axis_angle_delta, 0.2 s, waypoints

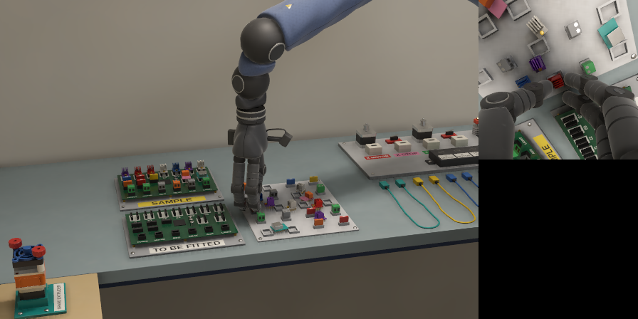R 792 -95 31, -2 2 -100, -25 97 2, 14, tips 0 -19 177, 15 17 178, -15 17 178. Base. Camera 6 1234 774, 48 -78 -39, -85 -52 -1

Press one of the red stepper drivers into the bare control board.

position: 0.0 0.0 -0.2; rotation: 0.39 -0.90 0.19 0.1; gripper: 1.5; thumb: 0.0 0.0 0.0; index: 0.0 0.1 0.0; middle: 0.0 0.1 0.0
base: 0.0 0.0 0.0
